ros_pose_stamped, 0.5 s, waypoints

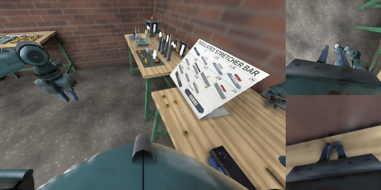R 463 -769 16, 18 -69 -70, -97 -26 0, 21. L 399 330 127, 1 0 -100, 5 -100 0, 30. Base. Head 0 46. Camera 109 1 454, 70 0 -72, 0 -100 0
right_pose: {position: {x: 0.4629, y: -0.7690, z: 0.0156}, orientation: {x: 0.732, y: -0.563, z: 0.305, w: 0.233}}
right_gripper: {position: 0.0210}
left_pose: {position: {x: 0.3991, y: 0.3303, z: 0.1273}, orientation: {x: 1.000, y: 0.027, z: 0.003, w: 0.001}}
left_gripper: {position: 0.0304}
base: {forward: 0.0000, left: 0.0000, turn_left: 0.000}
head: {pan: 0.002, tilt: 0.801}

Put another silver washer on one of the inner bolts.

right_pose: {position: {x: 0.4591, y: -0.7629, z: 0.0447}, orientation: {x: 0.733, y: -0.563, z: 0.303, w: 0.231}}
right_gripper: {position: 0.0003}
left_pose: {position: {x: 0.3996, y: 0.3297, z: 0.1273}, orientation: {x: 1.000, y: 0.027, z: 0.003, w: 0.000}}
